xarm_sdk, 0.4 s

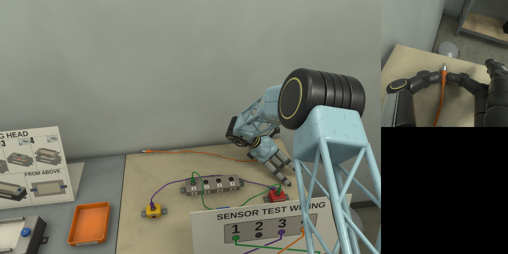R 830 -181 861, 3 -70 -72, -97 -20 16, 7, tips 0 -18 158, 30 98 175, 0 13 160, -30 114 166. Base. Camera 169 183 1719, 72 1 -69, -3 -100 -4
arm.set_servo_cartesian([830.3, -181.4, 860.5, 167.6, -42.9, -69.7])
arm.set_gripper_position(40)
arm.move_thumb(0.0, -17.6, 157.7)
arm.move_index(30.3, 97.9, 174.9)
arm.move_middle(0.0, 12.8, 160.3)
arm.move_ring(-30.3, 113.7, 165.8)
base.move(0.0, 0.0, 0.0)

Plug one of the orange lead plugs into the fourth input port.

arm.set_servo_cartesian([829.6, -182.2, 873.0, 176.4, -32.3, -77.9])
arm.set_gripper_position(0)
arm.move_thumb(0.0, 0.5, 146.1)
arm.move_index(30.3, 94.4, 175.8)
arm.move_middle(0.0, -15.8, 139.7)
arm.move_ring(-30.3, 104.9, 171.4)
